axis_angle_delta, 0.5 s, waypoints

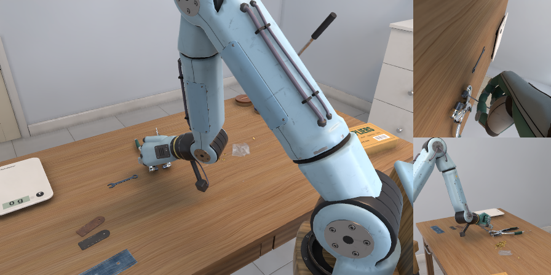R 720 -378 45, 44 -77 -47, 86 51 -4, 0, tips 18 40 106, 20 51 108, 6 45 64, -10 42 58, -22 41 52. Camera 395 399 581, 18 -85 -50, -98 -21 0

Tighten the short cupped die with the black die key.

position: -0.2 0.3 -0.1; thumb: 0.0 0.3 -0.2; index: 0.0 -0.3 -0.2; middle: 0.0 0.0 0.0; ring: 0.0 -0.1 0.1; little: 0.1 -0.1 0.1
